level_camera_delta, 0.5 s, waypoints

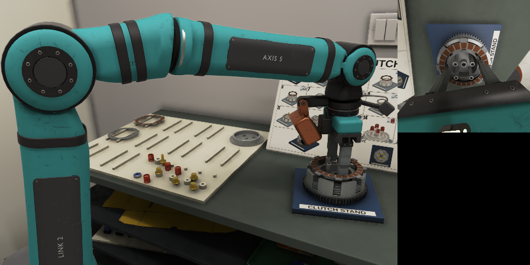R 290 369 693, 0 100 0, -5 0 -100, 65. Camera 1312, -2 37 93, 100 6 0

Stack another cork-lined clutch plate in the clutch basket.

R500509500500500500502
